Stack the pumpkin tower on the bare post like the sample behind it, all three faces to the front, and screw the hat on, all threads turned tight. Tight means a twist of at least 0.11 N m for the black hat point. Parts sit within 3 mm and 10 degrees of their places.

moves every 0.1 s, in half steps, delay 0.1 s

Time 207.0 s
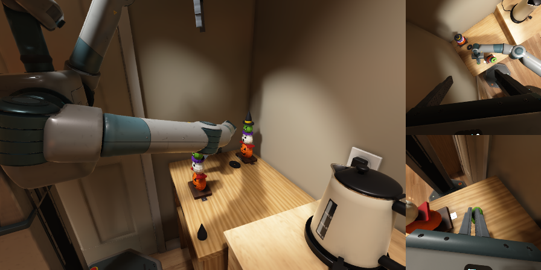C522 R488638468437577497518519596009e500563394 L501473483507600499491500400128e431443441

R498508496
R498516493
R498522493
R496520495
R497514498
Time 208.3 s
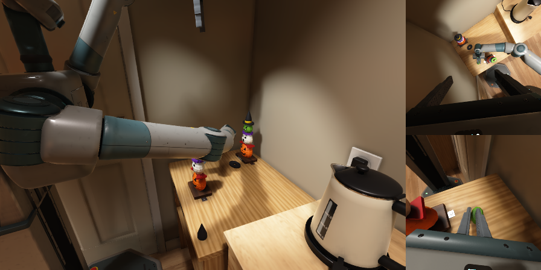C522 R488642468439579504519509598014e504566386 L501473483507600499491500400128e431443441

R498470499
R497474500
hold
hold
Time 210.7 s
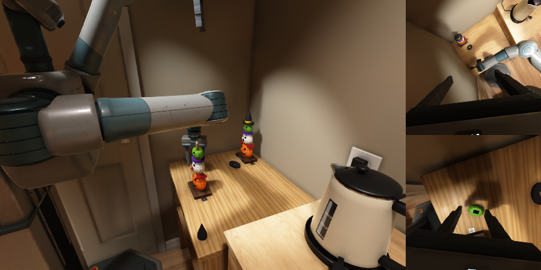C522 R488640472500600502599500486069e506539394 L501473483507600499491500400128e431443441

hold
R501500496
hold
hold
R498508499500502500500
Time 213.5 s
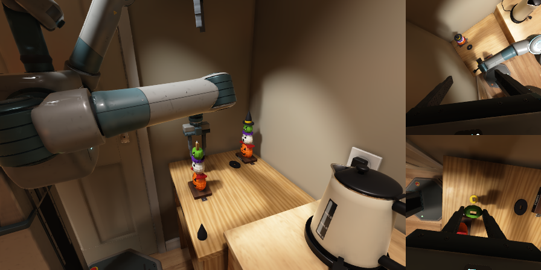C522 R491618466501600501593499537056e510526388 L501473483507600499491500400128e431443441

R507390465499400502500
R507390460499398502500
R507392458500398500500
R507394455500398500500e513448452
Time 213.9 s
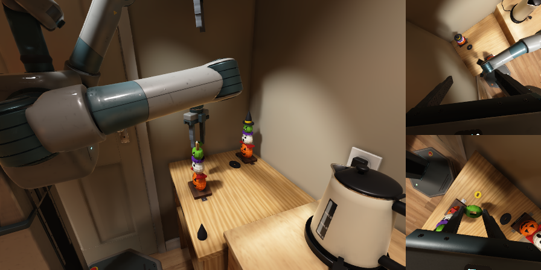C522 R492601461500600500560500580056e512516381 L501473483507600499491500400128e431443441

R507398448498400499500e513450450
R504404438498400499500e516454439
R501414426498402499500e520464427
R497438408499410502500e524476415
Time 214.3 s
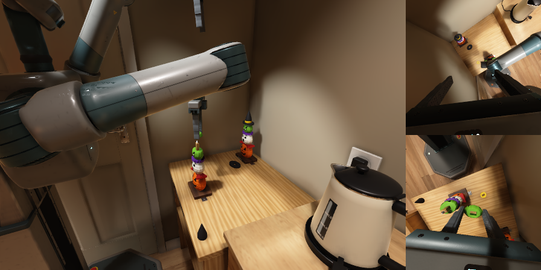C522 R494586453501600501511499599056e515508373 L501473483507600499491500400128e431443441

R492464394499424502500
R493492397499446502500
R493508412497466500500
R495512444
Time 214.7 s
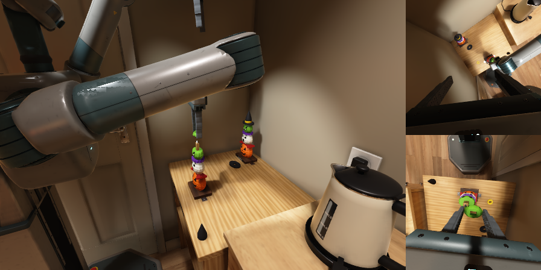C522 R493580438500600501471499596056e519505359 L501473482507600499491500400128e431443441

R496508469
hold
R496500495500500500500
R497500498
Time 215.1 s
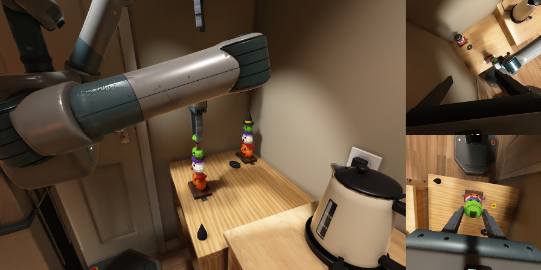C522 R493581433500600500467500594056e520506353 L501473483507600499491500400128e431443441

hold
R497500500
R497510500
R497520500
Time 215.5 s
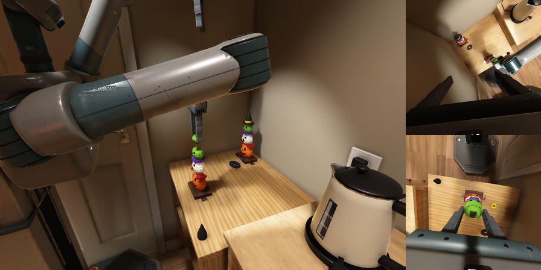C522 R493582432500600500467500594056e520506353 L501473482507600499491500400128e431443441

R497526500
R499526502
R500524500
R498524499
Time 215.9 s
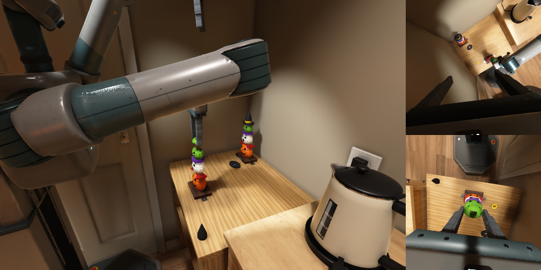C522 R493586433500600500467500594056e521508353 L501473483507600499491500400128e431443441

R498528499
R498534499
R498534499
R497530500
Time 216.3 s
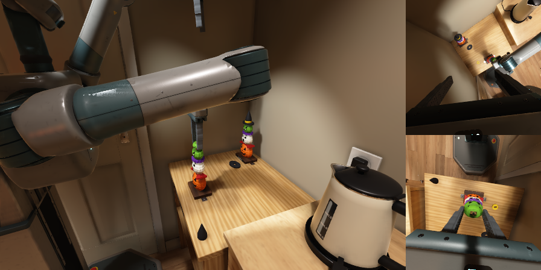C522 R493590432500600500467500594056e521511354 L501473483507600499491500400128e431443441

R497520500
R497510500500500500510
R498504499500500500509
R498500499
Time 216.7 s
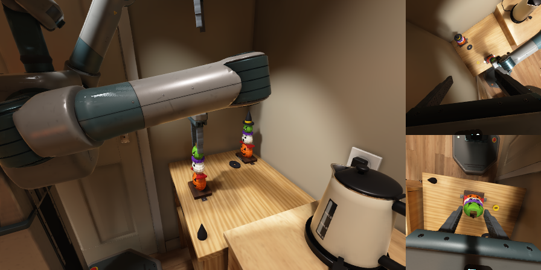C522 R493594433500600500467500594066e522514354 L501473483507600499491500400128e431443441

hold
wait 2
R523484512
R554472528
R589466555501500498500e492490527
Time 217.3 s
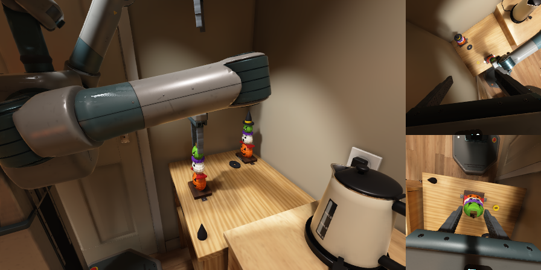C522 R494594433500600500467500594065e522514354 L501473483507600499491500400128e431443441

R612476574501500496527
R617506594502500494500
R609540605503500490500
R594576611507496480500
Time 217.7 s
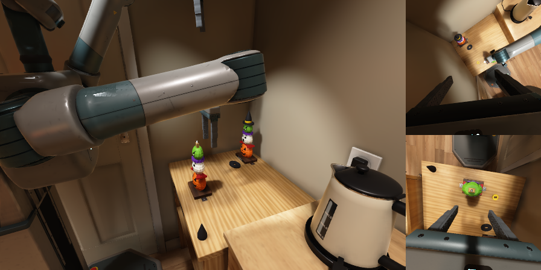C522 R509590443501600500467500594092e520513359 L501473482507600499491500400128e431443441

R584598611511492468500
R576612608517490458500
R573616605521486453500
R574618604523486450500
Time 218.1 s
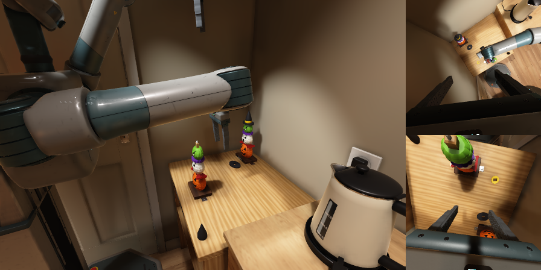C522 R523603460513599504464501593092e517522373 L501473483507600499491500400128e431443441

R574620601524484448500
R576620598523484450500
R574618591522486454500
R565604577518488466500
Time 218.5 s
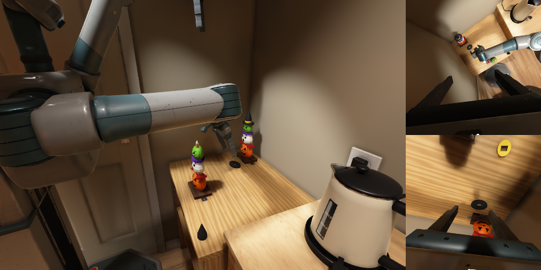C522 R535622476537592517458500591092e513534383 L501473483507600499491500400128e431443441

R553586560512492477500
R534556538
R517530520
hold
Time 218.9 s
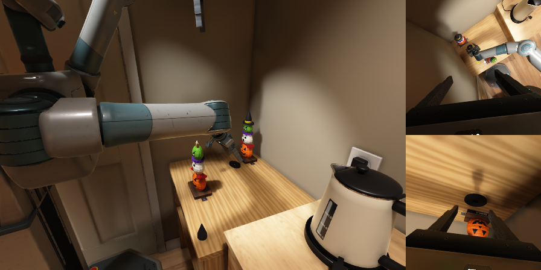C522 R545637486548584525454501589092e507546391 L501473483507600499491500400128e431443441

hold
hold
hold
hold
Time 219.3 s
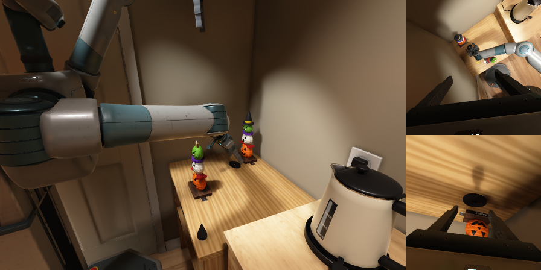C522 R546638487549583526453500588092e506548392 L501473483507600499491500400128e431443441

hold
R498514499
R498528499
R497538498
R498536499
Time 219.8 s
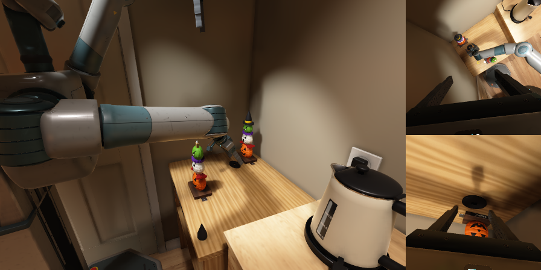C522 R546641487549583526453500588092e505549392 L501473483507600499491500400128e431443441

R498528499
R498518499
R500508497
hold
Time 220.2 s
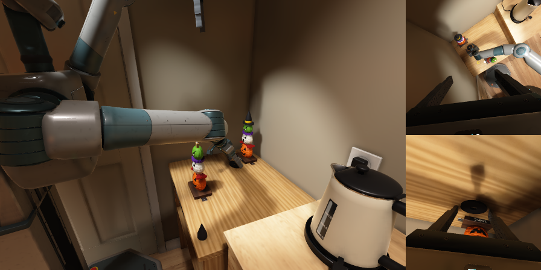C522 R546646488549583526453500588092e504553393 L501473483507600499491500400128e431443441

hold
R497498498503500500480
hold
hold
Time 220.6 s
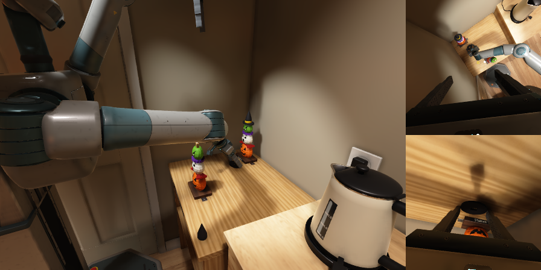C522 R546646488549583526453500588078e504553393 L501473483507600499491500400128e431443441

R498498499500500500500
hold
hold
hold
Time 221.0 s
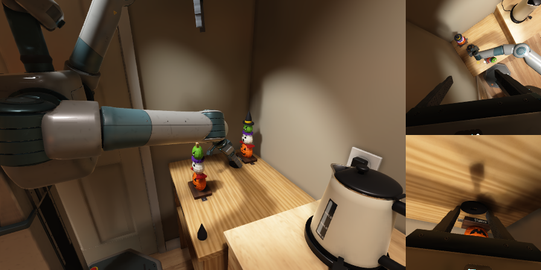C522 R546646488549583526453500588078e504553393 L501473483507600499491500400128e431443441

R496466495
R492432491
R483388480
R468362466500502500500
